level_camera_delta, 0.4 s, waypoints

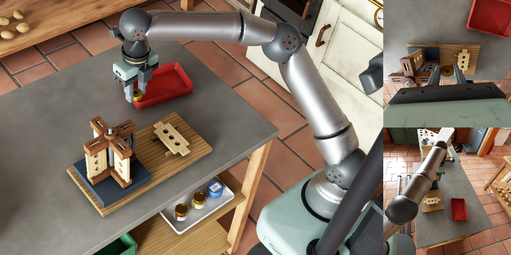R -61 962 946, 0 100 0, 70 0 71, 32. Base. Camera 1183, 7 75 66, 100 -9 0

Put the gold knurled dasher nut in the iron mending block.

R509640519500511500489
